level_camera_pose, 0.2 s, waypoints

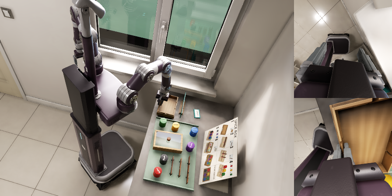R 244 1521 1190, -7 100 2, 97 7 -24, 10. L -387 1348 1419, 0 100 0, 87 0 49, 94. Base. Camera 1544, 7 77 63, 100 -9 0
R561880547493600502597507476010 L403837605500600500587500549094 B500500500

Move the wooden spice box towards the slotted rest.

R561880547493600502597507476000
